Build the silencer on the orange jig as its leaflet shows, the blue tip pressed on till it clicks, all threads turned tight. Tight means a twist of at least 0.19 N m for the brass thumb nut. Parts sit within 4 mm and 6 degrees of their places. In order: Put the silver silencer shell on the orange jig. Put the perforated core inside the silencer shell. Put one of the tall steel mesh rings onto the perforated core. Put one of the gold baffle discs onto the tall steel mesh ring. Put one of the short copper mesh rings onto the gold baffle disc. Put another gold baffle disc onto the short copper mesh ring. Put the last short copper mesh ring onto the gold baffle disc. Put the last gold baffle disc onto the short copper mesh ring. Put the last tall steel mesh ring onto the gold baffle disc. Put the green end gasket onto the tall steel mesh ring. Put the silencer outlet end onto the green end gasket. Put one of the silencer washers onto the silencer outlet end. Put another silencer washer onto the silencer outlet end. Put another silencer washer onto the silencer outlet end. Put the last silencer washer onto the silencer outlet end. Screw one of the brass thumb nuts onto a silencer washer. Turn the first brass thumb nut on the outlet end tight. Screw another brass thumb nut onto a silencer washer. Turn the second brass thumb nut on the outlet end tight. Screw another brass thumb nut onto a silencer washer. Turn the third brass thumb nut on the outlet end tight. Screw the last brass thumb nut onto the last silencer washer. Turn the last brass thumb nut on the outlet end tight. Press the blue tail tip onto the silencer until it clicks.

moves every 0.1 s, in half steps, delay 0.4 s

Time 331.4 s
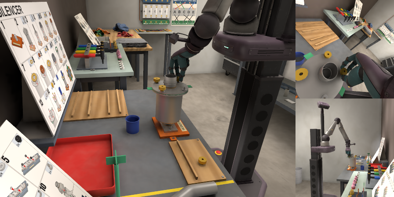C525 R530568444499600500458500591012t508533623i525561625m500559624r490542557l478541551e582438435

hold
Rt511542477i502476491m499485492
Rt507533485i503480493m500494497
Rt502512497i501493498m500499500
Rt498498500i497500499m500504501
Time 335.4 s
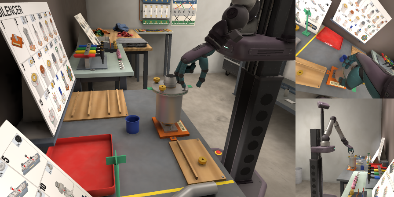C525 R536563411500600500400500497036t515521624i523572625m506572625r490540566l479539560e597432440

R511556453498452499500e364522506
R510554449498450499500e365530510
R512554449496450501500e370540511
R511554451498450501500e375548513
R511554451498450501500e378556517
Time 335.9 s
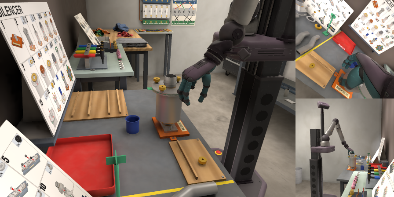C525 R538575403500600501406501467036t515521624i523572625m506572625r490540566l479539560e591439431

R511554453498450501500e383562519
R511556453498452499500e388568522
R509556454498452499500e393574527
R509556454498452501500e398580530
R509554454498450501500e407582531
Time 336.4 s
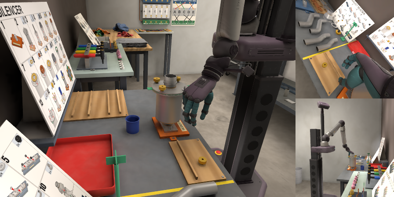C525 R541587393500600501423501436036t515521624i523572625m506572625r490540566l479539560e565448432

R510554455498452501500e411588536
R510548462498458501500e420584540
R506536471498468501500e436572537
R505522480498478501500e458550527
Re477528515
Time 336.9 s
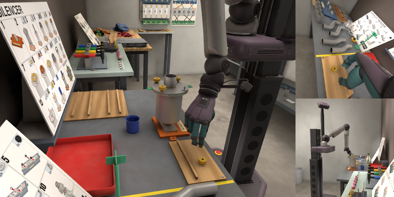C525 R543599383501600501450501414036t515521624i523572625m506572625r490540566l479539560e544463437

R503504497
hold
hold
hold
hold
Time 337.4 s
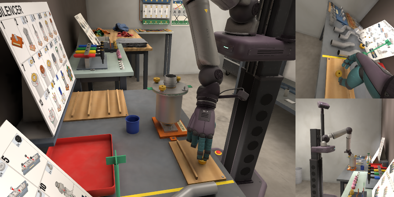C525 R544605377500600500467500406036t515521624i523572625m506572625r490540566l479539560e532476443

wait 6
R503498503
hold
hold
hold
R502508501
R502520499
R502530499e484540503
R501534502e483546505
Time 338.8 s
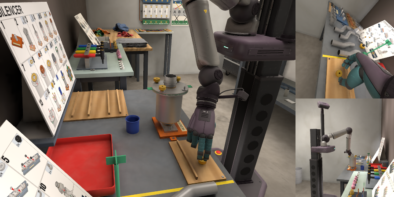C525 R544605377501600500467500406036t515521624i523572625m506572625r490540566l479539560e531476443

R501532502e480546510
R501526502e484538509
R501514502
hold
R501500502
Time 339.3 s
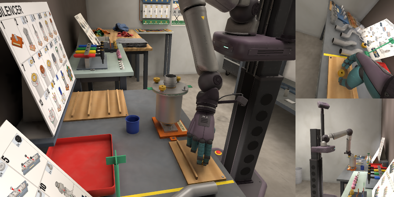C525 R544610377501600500467500406036t515521624i523572625m506572625r490540566l479539560e530481444

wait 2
Rt500504500i500495500m500495500
hold
Rt500504500i500495500m500495500
Rt500503500i500495500m500495500
Rt500503500i500495500m500495500
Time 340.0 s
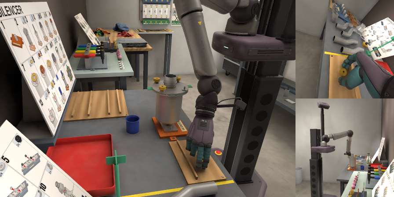C525 R544613377501600500467500406036t515521624i523572625m506572625r490540566l479539560e527486445

Rt500503500i500495500m500495500
Rt500504500i500499500m500495500
Rt500499500m500495500
Rt501505499i500497499m500499499l500500499
Rt501510498i499494499m500497498r500500497l500500498
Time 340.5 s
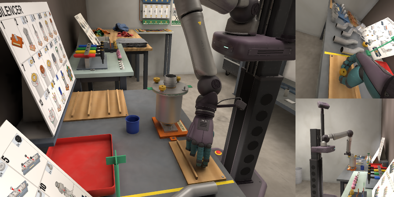C525 R544613377501600500467500406023t515526624i523564626m506564625r490540566l479539560e527486445

Rt500509498i500496499m500499498l501500497
Rt500509498i499495499m500497499r500500497
Rt500509497i499495498m499496498r500500497l501501497
Rt501510497i499493498m499494498r500500497
Rt501511498r500500497l500500498
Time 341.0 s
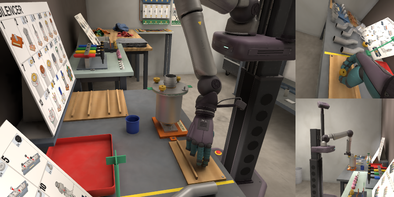C525 R544613377501600500467500406020t515527624i524562625m506561625r490540565l479539559e527486445

Rt501511498r500500497l500500498
Rl500500498
Rt501512497r500501498l500501498
R501496502t501513497l500501498
R501484504r499501498e500490506
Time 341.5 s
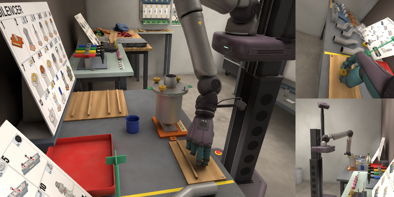C525 R544613377501600500467500406019t515528624i524562625m506561625r490540561l479540555e527486445

R500464508i499493498r499501499l500501499e494478523
R498432521500504500500e484460553
R493406542500506500500m500494498r500502499l500501499e481440578
R489390564500510500500t501514497e489418591
R486388579500512500500t501514496i498492498e504400593
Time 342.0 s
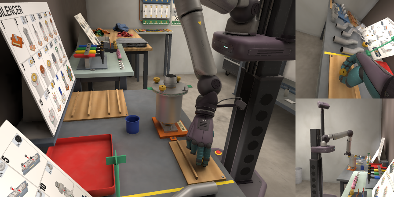C525 R544612377501600500467500406018t515528624i524562625m506561625r490541557l479541552e527486445

R484388588500514500500e522388589
R483390592500514500500
R484390594502514499500
R482390595502514499500
R482390595500514500500e588376589
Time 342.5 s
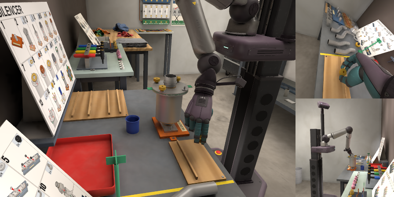C525 R542594386500600500462500407018t515528624i524562626m506561625r490543556l478542551e525472460

R482392597500516500500
R481402601500516500500
R481420599502516499500e601420589
R486458581502512499500e559460573
R491490555500508500500e516494549
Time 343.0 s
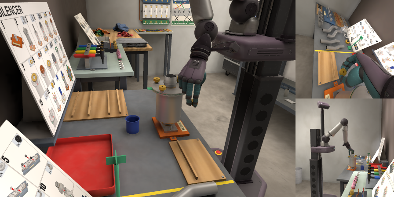C525 R538571405500600500453500412018t515528624i524562626m506561625r490543556l478542551e535447480

R496508528e493508525
R497508511500502500500e490508509
hold
hold
hold
